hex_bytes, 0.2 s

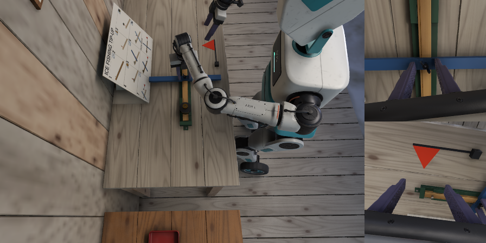R 94 951 908, -34 94 0, 0 0 -100, 89. L -28 1025 679, 0 100 0, 99 0 14, 44. Base. Camera 1074, -4 92 38, 100 4 0

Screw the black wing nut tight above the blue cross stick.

8008008008008008004DA8008008008008007F8F86800800800
